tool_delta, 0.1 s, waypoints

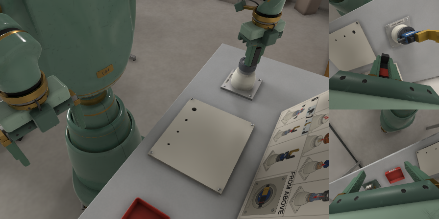R -215 409 287, 0 100 0, 70 0 71, 110. L 260 461 610, 0 100 0, 91 0 41, 20. Base. Camera 635, 0 74 67, 100 0 0

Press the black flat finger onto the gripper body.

R500500500500500500500 L534524473499501568480 B500500500
